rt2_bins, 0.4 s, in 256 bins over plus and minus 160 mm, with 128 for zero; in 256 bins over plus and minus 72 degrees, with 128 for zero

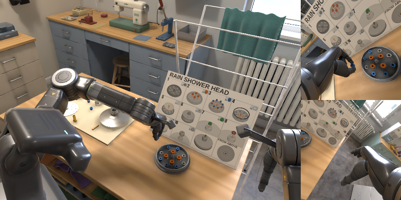R 557 -277 255, 0 0 -100, 97 24 0, 96, tips 15 -12 123, 21 106 124, 4 106 125, -13 107 122, -28 104 102. L 551 122 92, 0 1 -100, -96 -29 0, 4, tips 15 -32 124, 16 -58 126, 6 -44 70, -9 -41 62, -21 -39 56. Base. Camera 61 -323 748, 57 58 -58, 73 -68 3

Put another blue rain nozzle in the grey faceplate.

0 128 128 128 128 128 128 0 128 128 128 128 128 128 128 128 128 128 128 128 128 128 128 126 111 95 128 129 126 255 128 128 128 128 128 128 128 128 128 128 128 128 128 128 128 128 128 128
